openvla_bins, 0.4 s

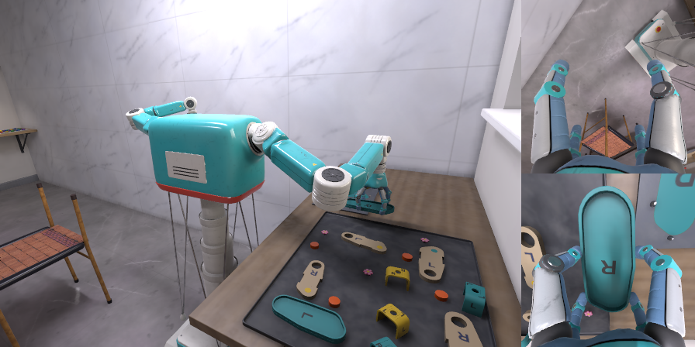R 393 111 956, 5 94 32, 97 -12 20, 91, tips 0 -52 124, 51 0 124, 0 53 123, -53 0 123. L -374 -185 1562, 5 94 33, 87 12 -48, 126, tips 0 73 123, 73 0 123, 0 -73 123, -73 0 123. Base. Camera 509, -5 -94 -33

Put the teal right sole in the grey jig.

104 111 206 128 122 126 154 128 128 128 128 128 128 128 128 128 128 128 128 128 128 128 128 128 128 255 128 128 128 128 128 128 128 128 128 128 128 128 128 128 128
